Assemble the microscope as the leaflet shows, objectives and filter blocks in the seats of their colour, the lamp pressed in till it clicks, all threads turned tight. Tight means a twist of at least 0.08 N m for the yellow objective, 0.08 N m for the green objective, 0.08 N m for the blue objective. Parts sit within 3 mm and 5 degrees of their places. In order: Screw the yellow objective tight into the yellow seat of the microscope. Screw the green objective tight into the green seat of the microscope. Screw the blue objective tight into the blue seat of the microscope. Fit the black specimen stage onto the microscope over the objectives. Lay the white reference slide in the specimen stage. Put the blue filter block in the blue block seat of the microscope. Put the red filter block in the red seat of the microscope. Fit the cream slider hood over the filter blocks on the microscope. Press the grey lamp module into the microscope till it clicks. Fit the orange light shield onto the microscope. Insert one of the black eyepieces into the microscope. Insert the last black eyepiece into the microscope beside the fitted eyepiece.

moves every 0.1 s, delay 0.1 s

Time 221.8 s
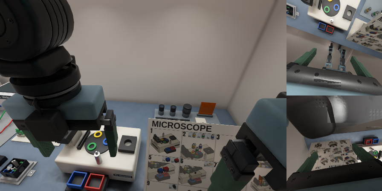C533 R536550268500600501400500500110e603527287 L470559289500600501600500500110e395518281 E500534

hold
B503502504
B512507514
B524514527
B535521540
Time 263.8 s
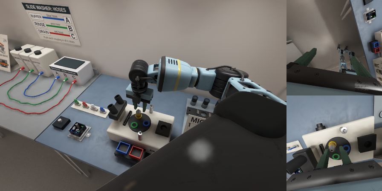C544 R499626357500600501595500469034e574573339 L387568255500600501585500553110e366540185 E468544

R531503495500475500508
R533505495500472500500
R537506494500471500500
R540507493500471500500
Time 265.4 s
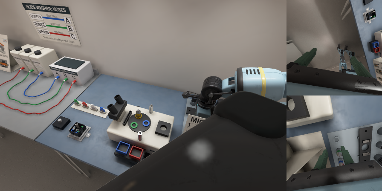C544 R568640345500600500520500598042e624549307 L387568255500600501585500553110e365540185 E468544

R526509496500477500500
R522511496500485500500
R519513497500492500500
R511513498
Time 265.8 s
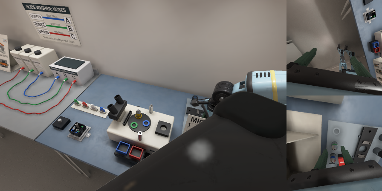C544 R578645344500600500496500600042e626546304 L387568255500600501585500553110e365540185 E468544

R504510499
R500506500
R500503500
R500502500
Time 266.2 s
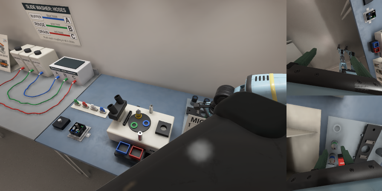C544 R579648343500600500496500600042e626547304 L387568255500600501585500553110e365540185 E468544

hold
hold
hold
R500508500
R501517501
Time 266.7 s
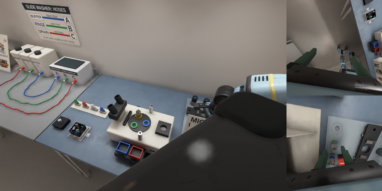C544 R579648344500600500496500600042e626547305 L387568255500600501585500553110e365540185 E468544

R501523500
R500523500
R500519500
R500514500500500500460
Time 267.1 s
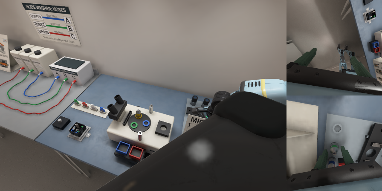C544 R579658344500600500496500600042e624552308 L387568255500600501585500553110e365540185 E468544

R500507500500500500460
R500502500500500500460
hold
R500499500
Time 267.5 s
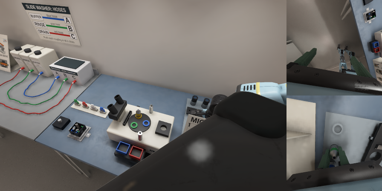C544 R579660344500600499496500600025e623553309 L387568255500600501585500553110e365540185 E468544

R500493500
R500485500500499500500
R500471501501495500500
R499458501501490500500
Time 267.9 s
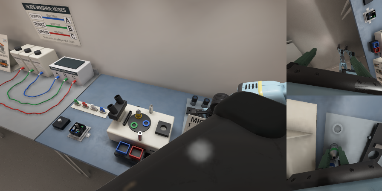C544 R579657344500600500495500600025e624551308 L387568255500600501585500553110e365540185 E468544

R496447500500486500500e511481480
R491444500499483500500
R480452500499479500500
R469464499500475500500
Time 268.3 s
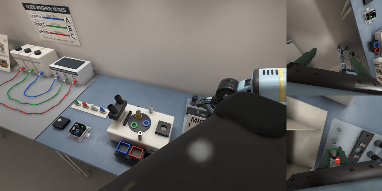C544 R576633344500600500472500596025e628543300 L387568255500600501585500553110e365540186 E468544

R460478500500472500500
R454488500500471500500
R449495500500471500500
R445498500500471500500
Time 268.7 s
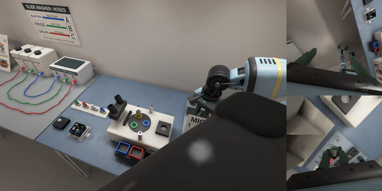C544 R561625343500600500440500580025e625548307 L387568254500600501585500553110e365540185 E468544

R443500499500470501500
R442501499500470501500
R442500500501471501500e456526534
R443500499501471500500e452521532
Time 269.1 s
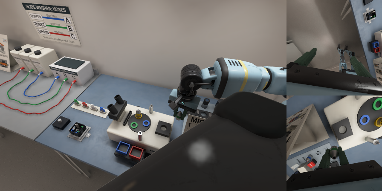C544 R533625343500600500409500540025e605564326 L387568254500600501585500553110e365540185 E468544

R443500499501471500500
R443501499500471500500
R447502499500470500500
R452503500500471501500
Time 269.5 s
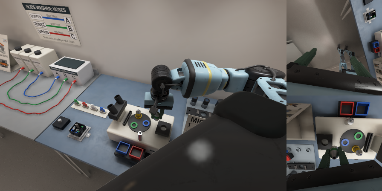C544 R509625343500600500400500497025e583571337 L387568255500600501585500553110e365540185 E468544

R459506500500474501500
R465509500501478500500
R474514499501485500500
R482518499500492501500
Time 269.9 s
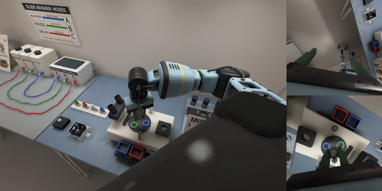C544 R493628343500600500407501464025e570574340 L387568255500600501585500553110e365540185 E468544

R492516500500497501500
R498510500
R500505500500500500500
R500504500
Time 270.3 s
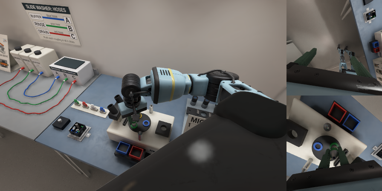C544 R488634343500600501410500457025e565577339 L387568255500600501585500553110e365540185 E468544

hold
hold
hold
R501501500
R500503501
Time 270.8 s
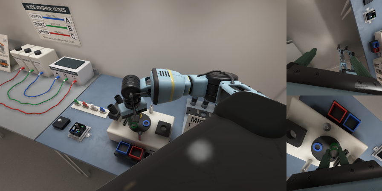C544 R488635343500600500410500457025e565578339 L387568255500600501585500553110e365540185 E468544

R500505501
R500505501
R500505500
R500504500
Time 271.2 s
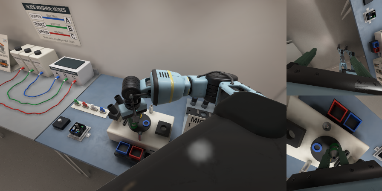C544 R488637343500600500410500457025e565578339 L387568255500600501585500553110e365540185 E468544

R500503500501500499500
R500502500
hold
hold
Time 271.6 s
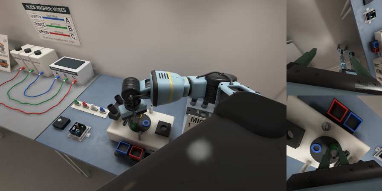C544 R488638343500600501410501457025e565579339 L387568255500600501585500553110e365540186 E468544

R500500500500500500500
hold
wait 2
R500501500500512500500
R500502500500527500500
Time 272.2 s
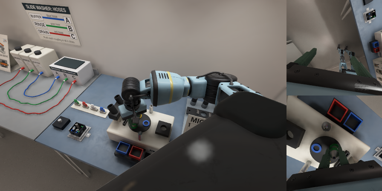C544 R488638343500600501407500464025e565579339 L387568255500600501585500553110e365540185 E468544

R500503500500540500500
R500503500500549500500
R500502500500553500500
R500502500500554500500
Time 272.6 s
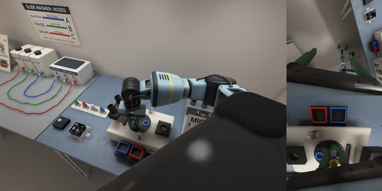C544 R488638343500600501405500530025e565582338 L387568255500600501585500553110e365540186 E468544

R500502500500554500500
R500502500500554500500
R500502500500554500500
R500502500500554500500
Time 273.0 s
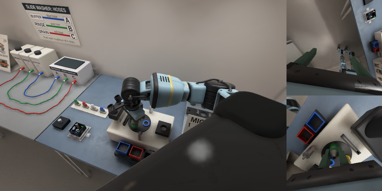C544 R488638343500600501455499589025e565586336 L387568255500600501585500553110e365540186 E468544

R500502500500554500500
R500502500500554500500
R500502500500554500500
R500502500500554500500
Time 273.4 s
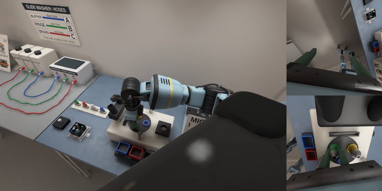C544 R488638343501600501532499595025e564590334 L387568255500600501585500553110e365540186 E468544

R500502500500554500500
R500502500500554500500
R500502500500554500500
R500502500500554500500
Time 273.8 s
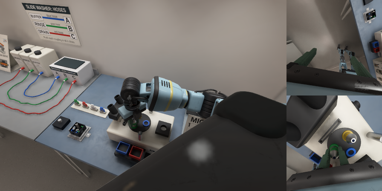C544 R488638343501600501590499543025e563595331 L387568255500600501585500553110e365540186 E468544

R500502500500554500500
R500500500500501500500 L501499501
hold
hold
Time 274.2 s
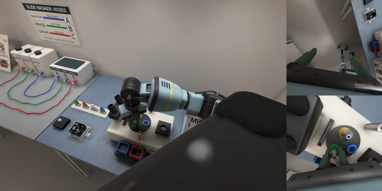C544 R489638344501600501591499540025e563595331 L387568255500600501585500553110e366540186 E468544

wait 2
R501500501
Re501494504
L501499502
R501501501500500500510e500503498
R501501501500500500509
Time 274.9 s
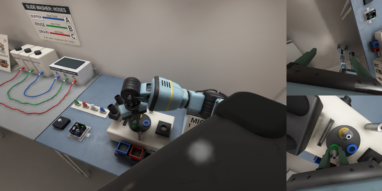C544 R488638343501600501591499541026e563594331 L387567254500600501585500553110e365540185 E468544

hold
hold
R500501500500495500500
R500500500500484500500
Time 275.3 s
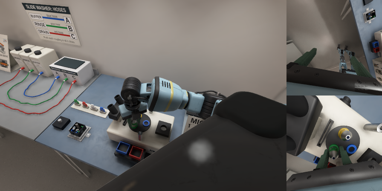C544 R489638344501600501591499541034e563595331 L387567254500600501585500553110e365540186 E468544

R500500500500471500500
R500500500500459500500
R500501500500452500500
R500501500499449500500
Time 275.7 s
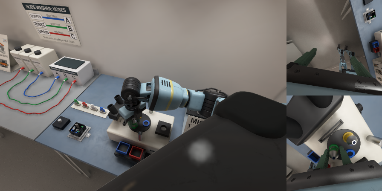C544 R489638343501600501568499573034e564592333 L387567254500600501585500553110e365540185 E468544

R500500500499448500500
R500500500500448500500
R501501500500448500500
R500501500500449500500
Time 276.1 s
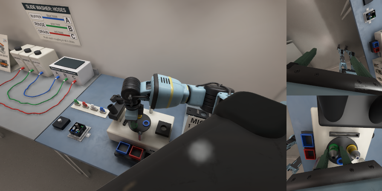C544 R489638344501600501498499600034e565587335 L387567254500600501585500553110e365540185 E468544

R500500500500449500500
R500500500500448500500
R500500500500448500500
R500501499499449500500
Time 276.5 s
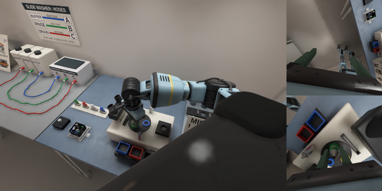C544 R489638344501600501422500563034e565582337 L387567255500600501585500553110e365540185 E468544

R500500500499449500500
R500500500500448500500
R500500500500448500500
R501501499500449500500
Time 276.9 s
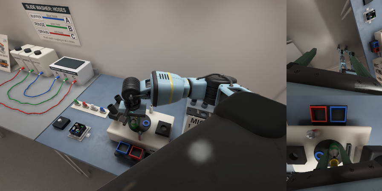C544 R489638343501600501400501491034e565579339 L387567255500600501585500553110e365540185 E468544

R500500500500449500500
R500500500500448500500
R500500500500451500500
R501500500500460500500
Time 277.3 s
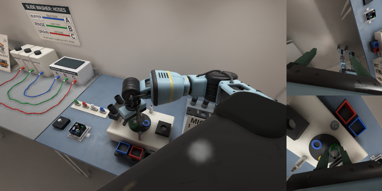C544 R488638343500600501434501425034e565576340 L387567255500600501585500553110e365540185 E468544

R500500500500472500500
R500500500500486500500
R500501500
hold
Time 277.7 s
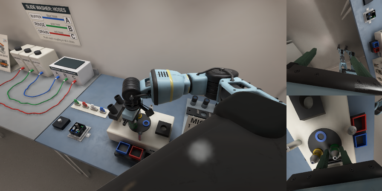C544 R489638343500600501464501407034e565575340 L387567255500600501585500553110e365540186 E468544

hold
hold
Re498490503
Re497482505
Re496479506
